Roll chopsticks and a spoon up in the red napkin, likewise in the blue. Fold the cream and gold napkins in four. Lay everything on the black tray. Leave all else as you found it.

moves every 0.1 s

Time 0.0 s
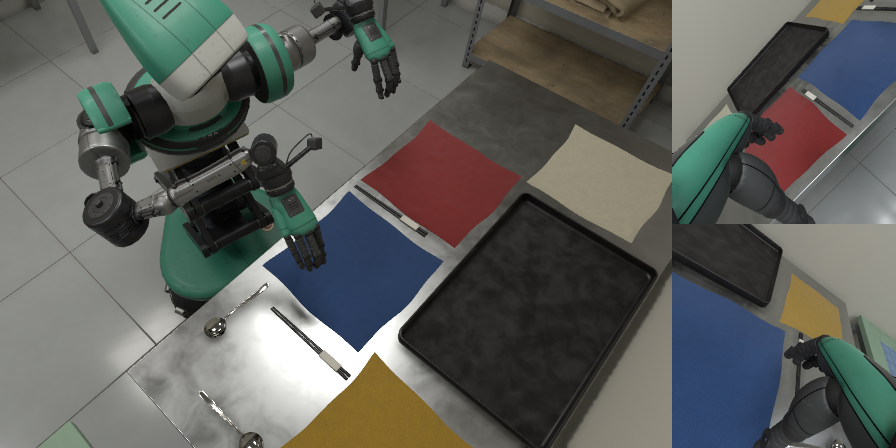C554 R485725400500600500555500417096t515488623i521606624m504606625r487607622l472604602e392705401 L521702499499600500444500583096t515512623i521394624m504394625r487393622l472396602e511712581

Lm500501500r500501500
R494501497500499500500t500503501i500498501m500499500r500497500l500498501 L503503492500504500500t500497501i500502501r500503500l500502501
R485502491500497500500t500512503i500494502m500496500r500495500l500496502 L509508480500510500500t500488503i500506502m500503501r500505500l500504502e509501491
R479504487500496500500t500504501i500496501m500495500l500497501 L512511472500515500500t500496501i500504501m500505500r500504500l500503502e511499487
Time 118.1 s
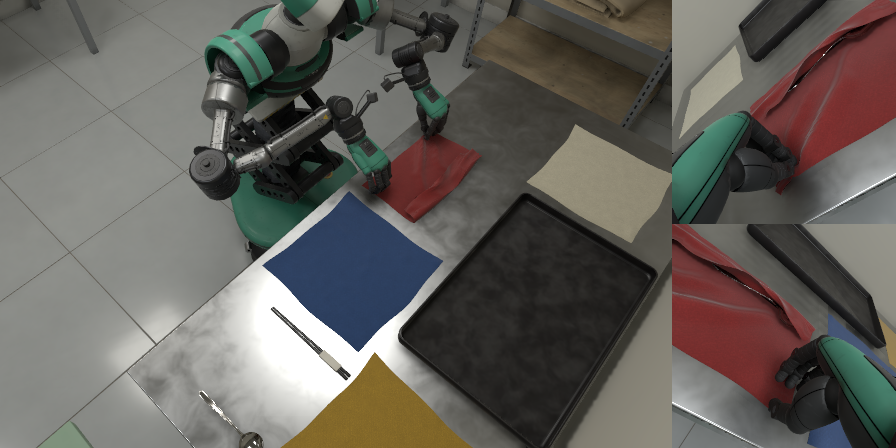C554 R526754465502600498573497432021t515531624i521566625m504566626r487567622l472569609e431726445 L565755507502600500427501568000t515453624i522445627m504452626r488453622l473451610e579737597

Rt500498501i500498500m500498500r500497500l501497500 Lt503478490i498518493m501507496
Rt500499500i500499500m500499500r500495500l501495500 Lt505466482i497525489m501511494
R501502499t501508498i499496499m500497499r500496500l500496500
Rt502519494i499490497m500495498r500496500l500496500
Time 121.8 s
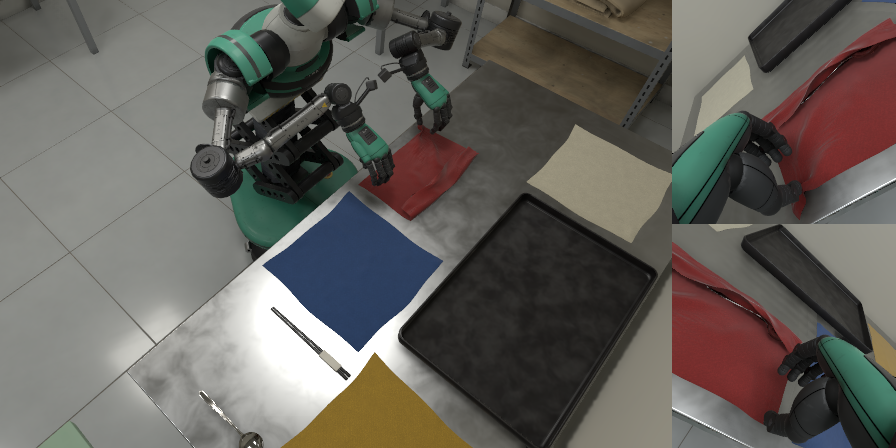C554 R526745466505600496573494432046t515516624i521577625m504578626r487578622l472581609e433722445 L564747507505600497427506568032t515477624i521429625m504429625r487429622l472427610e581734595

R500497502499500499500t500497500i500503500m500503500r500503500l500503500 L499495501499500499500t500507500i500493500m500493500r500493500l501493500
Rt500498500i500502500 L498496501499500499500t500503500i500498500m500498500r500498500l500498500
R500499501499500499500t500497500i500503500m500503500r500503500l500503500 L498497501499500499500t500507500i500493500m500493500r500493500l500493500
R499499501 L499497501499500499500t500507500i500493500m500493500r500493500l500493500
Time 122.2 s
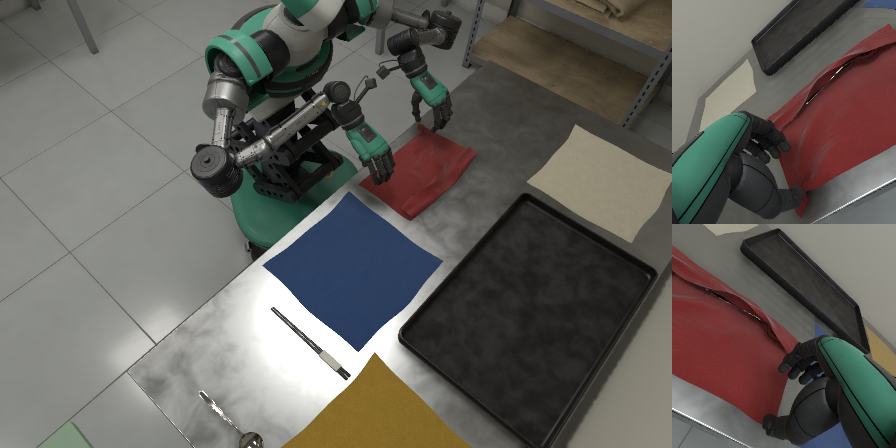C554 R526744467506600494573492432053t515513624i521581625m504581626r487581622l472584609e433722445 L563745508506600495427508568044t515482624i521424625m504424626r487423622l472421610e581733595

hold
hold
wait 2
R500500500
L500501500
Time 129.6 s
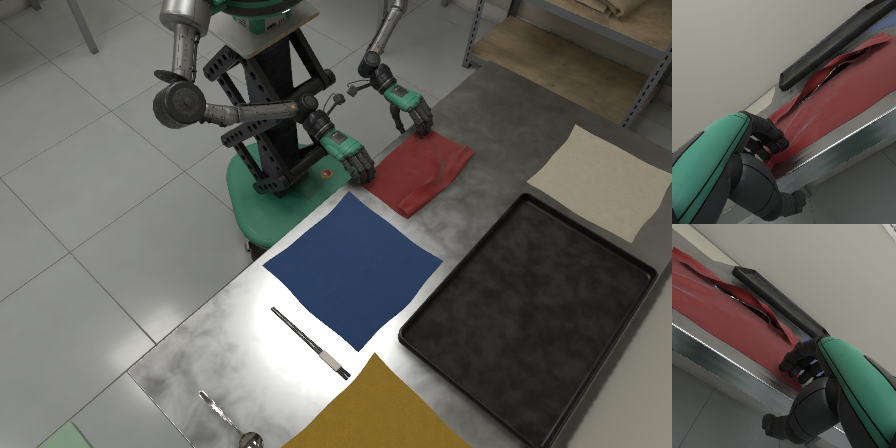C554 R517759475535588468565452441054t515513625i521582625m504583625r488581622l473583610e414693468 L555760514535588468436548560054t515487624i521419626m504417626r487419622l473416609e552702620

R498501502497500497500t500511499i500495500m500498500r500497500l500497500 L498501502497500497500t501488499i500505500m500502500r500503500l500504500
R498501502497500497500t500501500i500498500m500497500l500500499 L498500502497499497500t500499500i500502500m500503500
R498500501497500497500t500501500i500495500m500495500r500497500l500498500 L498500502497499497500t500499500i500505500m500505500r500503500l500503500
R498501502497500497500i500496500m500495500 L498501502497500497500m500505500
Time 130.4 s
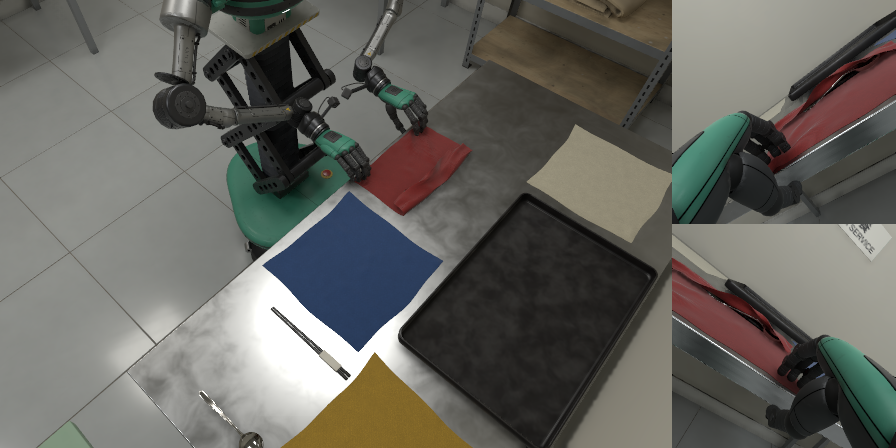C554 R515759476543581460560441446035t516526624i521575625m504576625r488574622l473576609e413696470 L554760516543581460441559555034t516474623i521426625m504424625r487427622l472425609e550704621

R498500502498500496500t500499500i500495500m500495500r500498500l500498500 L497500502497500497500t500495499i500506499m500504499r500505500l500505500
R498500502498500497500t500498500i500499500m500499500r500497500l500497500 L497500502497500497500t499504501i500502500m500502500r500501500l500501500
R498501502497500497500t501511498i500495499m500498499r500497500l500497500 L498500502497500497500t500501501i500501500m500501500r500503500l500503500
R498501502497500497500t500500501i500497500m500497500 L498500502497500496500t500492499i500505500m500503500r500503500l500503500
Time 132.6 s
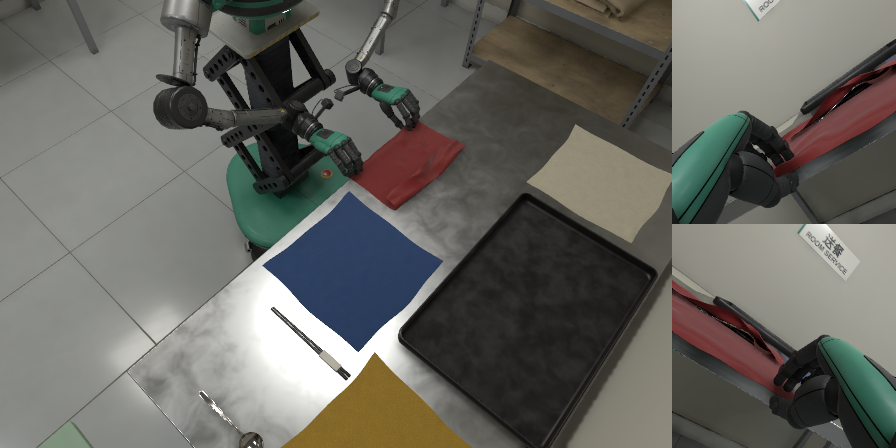C554 R513757478552571452552429452010t515536624i521560625m504561626r487559621l472561609e413699472 L551758518552571452448571548011t515465624i521440625m504438625r487442622l472440609e548706622

R499498501t500504500i500495500m500494499r500495500l501494500 L499497501t503475489i499514495m500508497l500502500
R499497500r500495500l501494500 L499498501t502483492r500502500
Rt499504500i500494500m500495500r500495500l500494500 L499499500t502484493i500512496l500502500
R500499500t499504500i500494500m500495500r500495500l500494500 L499499500
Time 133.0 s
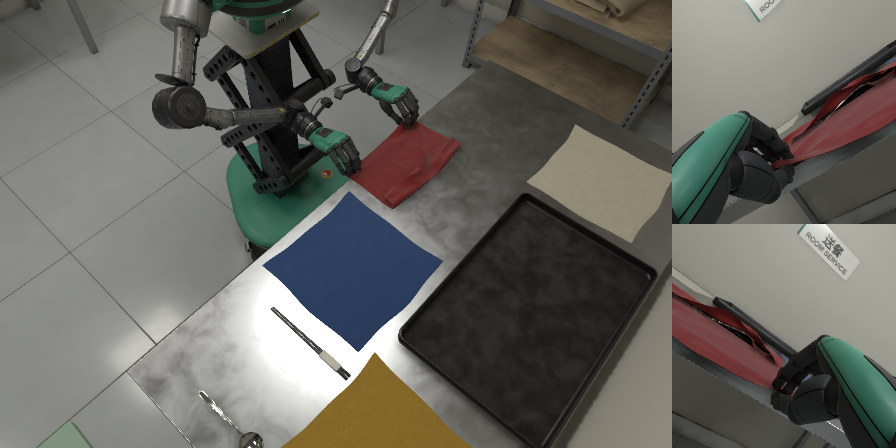C554 R513757479552571452552429452001t515539624i521556626m504556625r487553622l472554610e412699472 L551758518552571452448571548000t516455621i521442624m504444623r487444622l472442609e548706623

Rt500504500i500494499m500495500r500495500l500495500 Lt502484492i499513495m500503499r500502500l500502500
Rt500506500i500493499m500494500r500495500 Lt502484493i499514495l500502500
Ri500493498m500494499
Rt501509497i499494498m500497498 Li499515495m501504500r500501500
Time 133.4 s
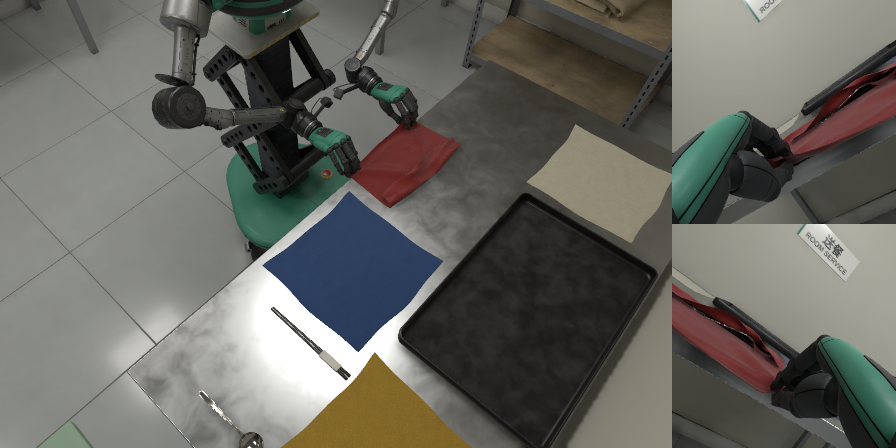C554 R512757479552571452552429452000t514540626i522552626m504551627r487547622l472549610e412699472 L551757518552571452448571548000t516453620i522442625m504445623r487446622l472444609e548706623

Rt503521491i498488495m501494496 Lt502484492i498516494m501504499r500502500l500501500
Rt505531486i497483493m501491495 Lm501505499l500502500
Rt505532485i498483492m501490495 Lt503483492i499516494
Ri497484493
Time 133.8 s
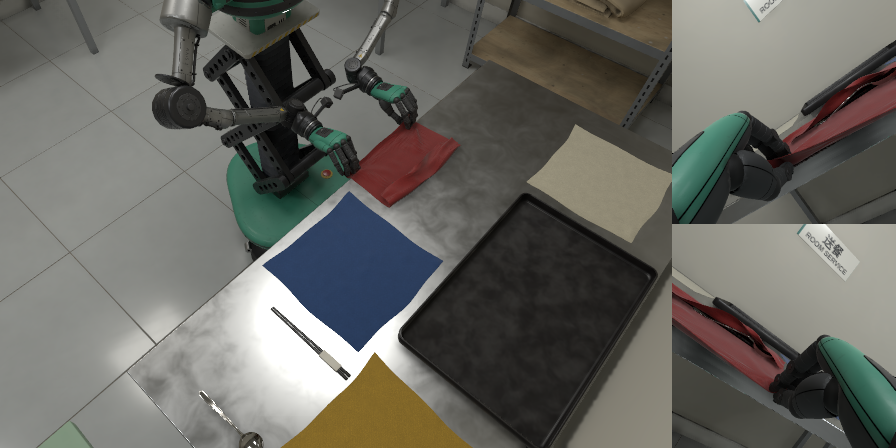C554 R513757479552571452552429452000t513544624i523548625m504552626r487547622l472549610e412699472 L551757518552571452448571548000t515454621i521443625m504446624r487448622l472446609e548706623

Lr500501500
Lt503482491i499517493m500505498
Ll500501500
R500500499
Lr500501499
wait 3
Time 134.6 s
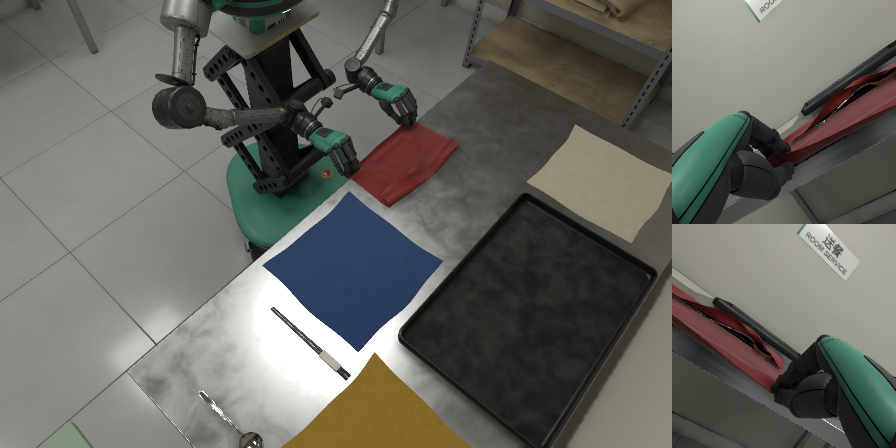C554 R513757479552571452552429452000t512544624i521549625m504552626r487547622l472549610e412699472 L551757518552570452448571548000t516454621i522443626m504446624r487449621l472448609e548706622

R500496499500500501500 L501496500501500501500
R501491499501500502500 L501491500502500502500
R502488498502500503500 L502488499502500502500
R502488498503500503500 L502488499503500503500
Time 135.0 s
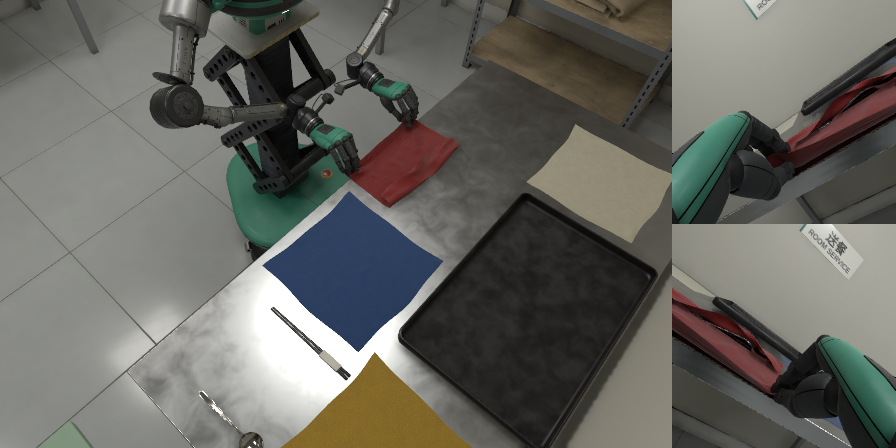C554 R513753478550574454554432450000t512544624i521549625m504552626r487547622l472549610e411697471 L551754518550573454446568550000t516454621i522443626m504446624r487449621l472448609e549705623

R502488498503500503500 L503488498503500503500
R503488497503500503500 L503487498503500503500
R504487496504500504500 L504487497504500504500
R504487495504500505500 L505487496504500505500
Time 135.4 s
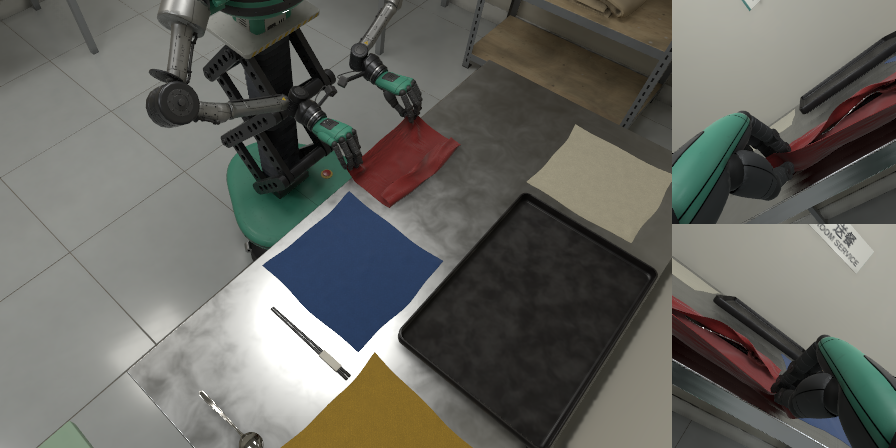C554 R514748477545579458558438446000t512544624i521549625m504552626r487547622l472549610e410694469 L553749517546578458442562553000t516454621i522443626m504446624r487449621l472448609e551702624

R505487495505500505500e501487493 L505487495505501505500
R506487494505500505500 L506486495505501505500
R506486493505500506500 L507486494505500506500
R506488493505500506500 L507488495505500506500
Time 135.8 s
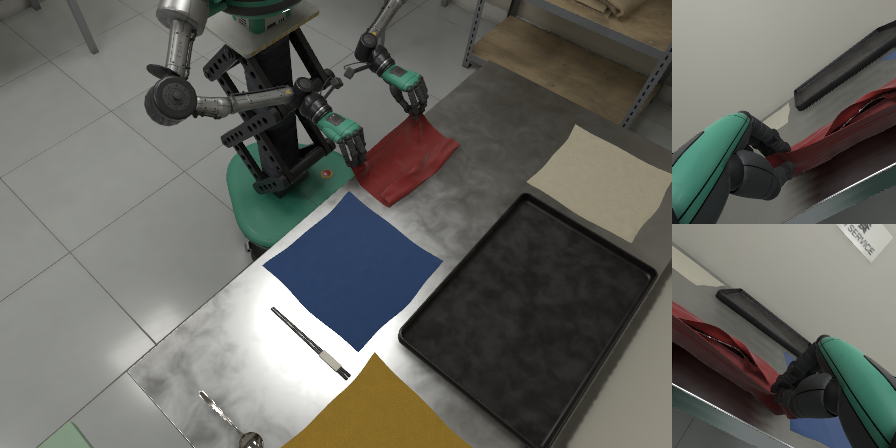C554 R517743474539585464562447442000t512544624i521549625m504552626r487547622l472549610e411689466 L555743515539585464438553558000t516453621i522443626m504446624r487449621l472448609e554698623

R504491496504500504500 L505492497504500503500
L502497499
hold
hold
hold
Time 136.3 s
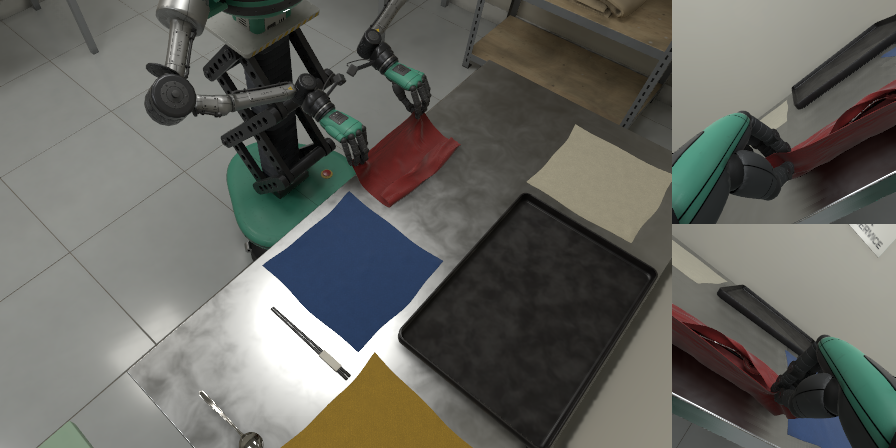C554 R517741474537587467564450441000t512544624i521549625m504552626r487547622l472549610e411687465 L556742514538586467437550559000t516453621i522443626m504446624r487449621l472448609e555697622

R503493496502500503500 L504494497502500503500
R506486493505500506500 L508489494505500506500e509490494
R508484492506500507500 L510486492506501507500
R509485491506500507500 L510487492507501506500
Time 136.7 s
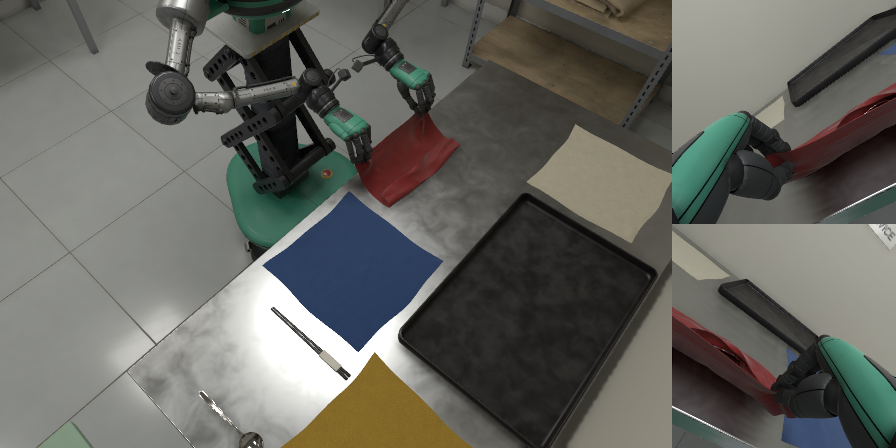C554 R519737472531591471567458438000t512545624i521549625m504552626r487547622l472549610e413684464 L558739512531591471434542562000t516453621i522443626m504446624r487449621l472448609e558694620

R510485490506500506500t506528487 L510488491507500506500
R510486490506500506500 L511490491506500506500
R510488490506500506500 L511491490505500506500
R511490489505500506500 L512492490506500506500
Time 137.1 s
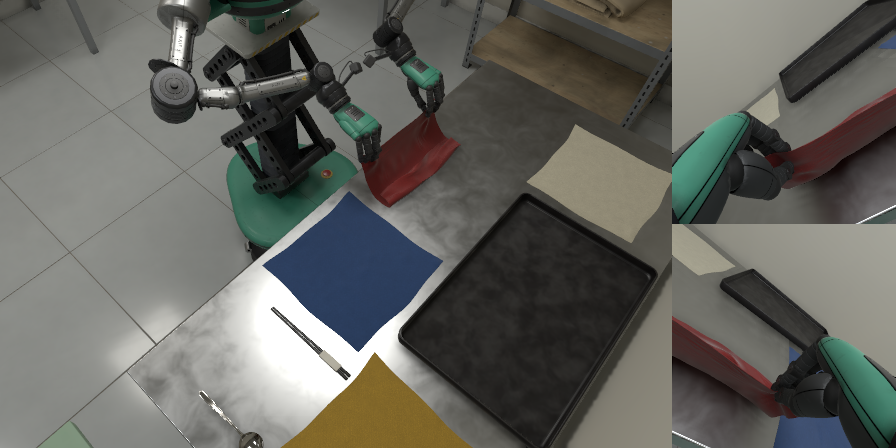C554 R524732468522595480570470435000t512545624i521550625m504552626r487547622l472549610e416681462 L562735508523595480430531565000t516453621i522443626m504446624r487449621l472448609e560691616

R512492488505500506500e513490496 L512493489506500506500
R513493488506499506500 L513493489505500506500
R514493487505499506500 L513494488505500506500
R514494486505500506500 L514495487505500506500
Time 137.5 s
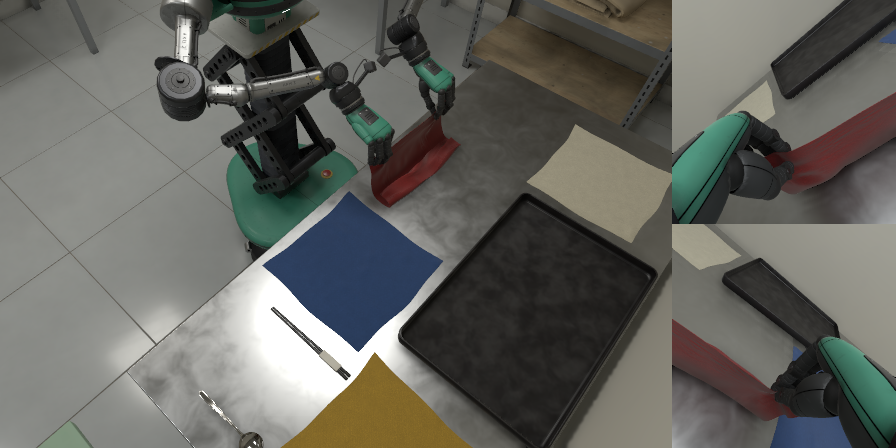C554 R529729463514598488573482434000t512545624i521550625m504552627r487547622l472549610e422677460 L567732504514598488428519567000t516453621i522443626m504446624r487449621l472448609e562689610

R515495486505501506500 L515496487505500506500
R515497486505500506500 L515497487505500505500e503492483
R515499485505500505500 L515500486505501505500
R515502485506500505500 L515502486506501506500
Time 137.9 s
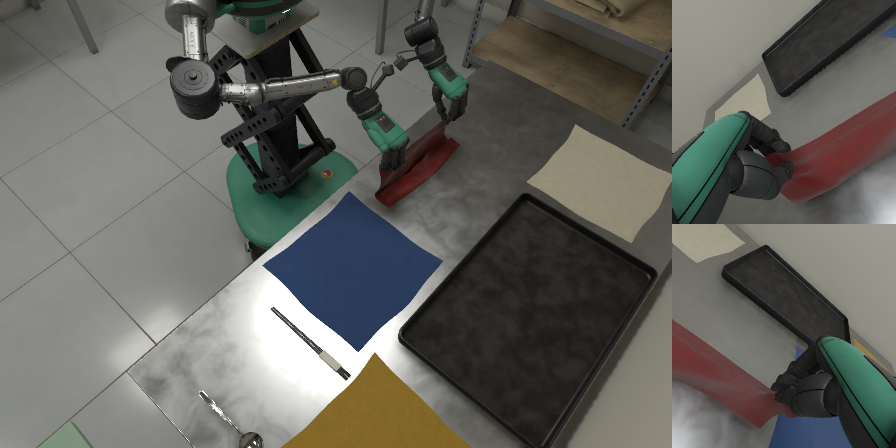C554 R535728457505600495573493432000t512545624i521550625m504552627r487547622l472549610e430676460 L573732498506600495427507568000t516453621i522443626m504446624r487449621l472448609e562686603

R516505485506500506500 L515504486506500506500
R516507485505500506500 L515506485505500506500
R516508486504500505500e523497504 L515508485505500505500
R515509486504500505500 L514509487505500505500
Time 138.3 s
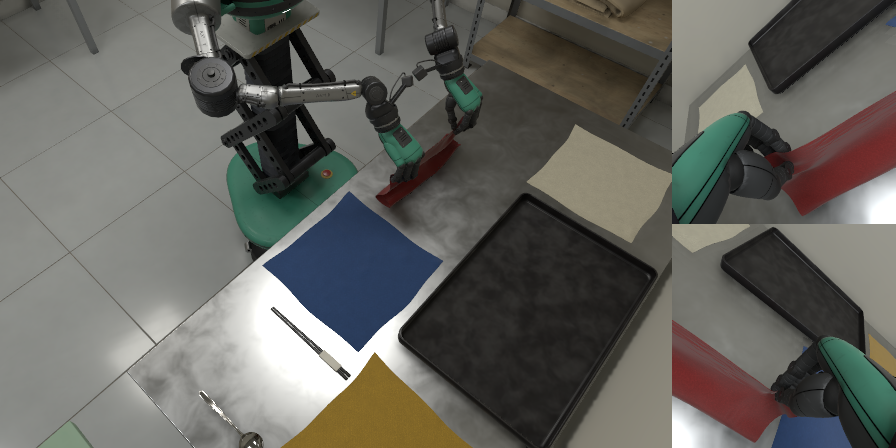C554 R542731451496600504573505432000t512546624i521550625m504552627r487547622l472549610e439675462 L580734492496600504427494568000t516453621i522443626m504446624r487449621l472448609e561685593

R514511487504500504500 L513509488504500504500
R513512488504500504500 L513510488503500504500
R512515489503500504500 L512513489503500503500
R512516489503500503500 L511514490503500503500
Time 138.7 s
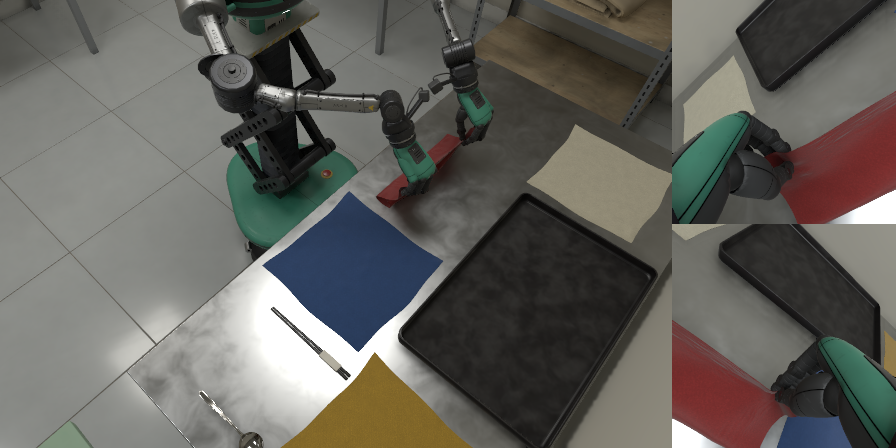C554 R547737446489599510573515433000t512546624i521550625m503553627r487547622l472549610e449676466 L585739488490599510428486567000t516453621i522443626m504446624r487449621l472448609e558684584

R510517490502500502500 L509515491503500503500
R509516491502500502500 L508515492502500502500
R507515493502500502500 L507514494502500501500
R506514495501500502500 L506513494501500501500
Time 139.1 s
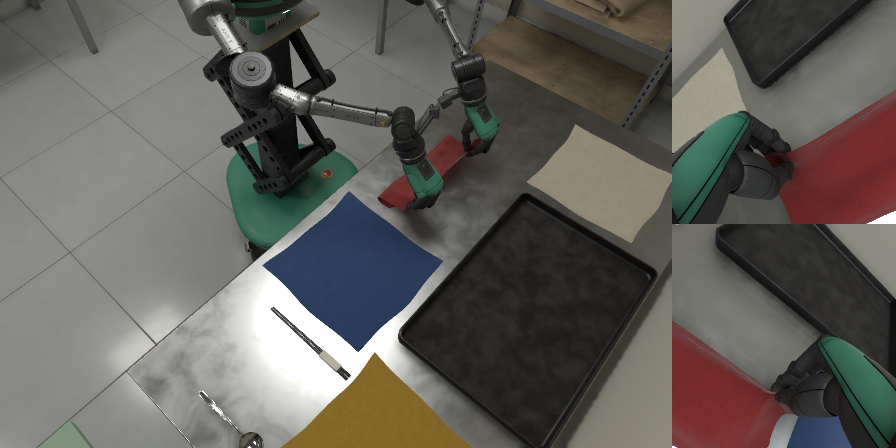C554 R551744442485598514572520434000t512546624i521550625m503553627r487547622l472549610e458678471 L589746484486598514428480567000t516453621i522443626m504446624r487449621l472448609e554684575

R505514496 L505512495501500501500
R505514496501500501500 L504512496501500501500
R503514497 L503512496
R502513498 L502511497
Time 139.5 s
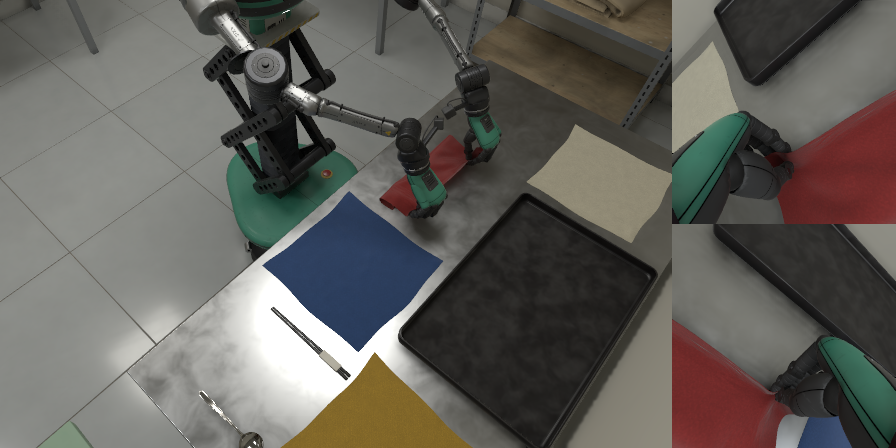C554 R553750441484597516572523434000t512546624i521550625m503553627r487547622l472549610e464679475 L590751483484598515429478567000t516453621i522443626m504446624r487449621l472448609e549683569

R501508499 L501506499500500500500
L500502500
hold
hold
hold
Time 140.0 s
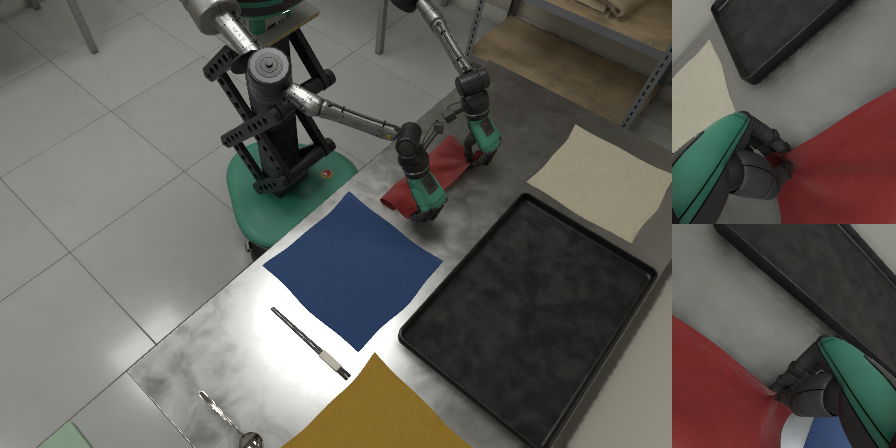C554 R553752440484597515572522434000t512546624i521549625m503553627r487547622l472549610e465680477 L591753482484598515429478567000t516453621i522443626m504446624r487449621l472448609e548683568

hold
hold
hold
hold
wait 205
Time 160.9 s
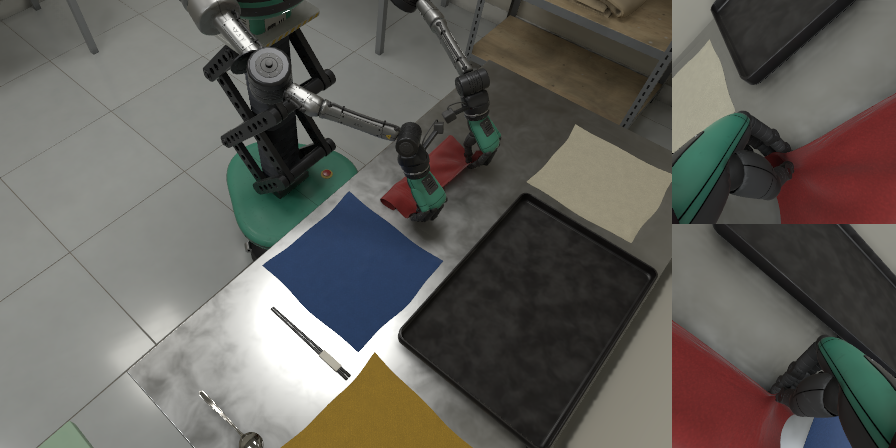C554 R553752440484597515572522434000t511545624i520548625m503553627r487547622l472549610e465680477 L591753482484598515429478567000t516453621i522443626m504446624r487449621l472448609e548684568

R503500497497500498500t507527487 L503499498498500497500t502483492
R505499495495500495500t506519492i499491496m501491496r500502500l500502500 L506499496495499495500t501490496i498512495m500502499r500498501l500498500
R505499495494500494500t505501498i500503500m501500498r500508500l499507500 L507499496494499494500t500503501i499504498m500498500r500494501l500494500
R504500495494500494500t504497500i501504500m501499498r500505500l500505500 L505500496495500494500t499512503i499499499m500495501r500492500l500493500
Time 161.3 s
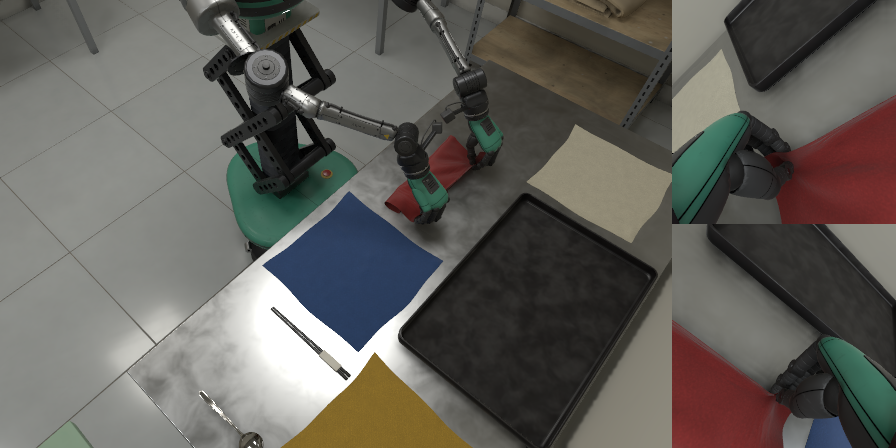C554 R556752438490599508573513433000t511545623i520549625m504555626r487552622l472553609e463681476 L593753480491599509427487567000t516454621i521442626m504445624r487446622l472444609e549685570

R504500495495500495500t504490501i501513502m501505499r500508500l502506500 L504500497495500494500t499516504i500497500m500493502r500492500l500493500
R504499496495500495500t505493502i501507501m500500499r500503500l501503500 L504499497495500495500t499513503i500497500r500496500
R504499498496500495500t504489500i500510499m500506499r500507500l499508500 L503498497496500496500t500508501i500495500m500495500r500495500l501494500e503499505
R502499498496500496500t501497500i500501499m500502500r500503500l499504500 L502499497496500496500t500502500i500498500m500498500r500498500l501497500
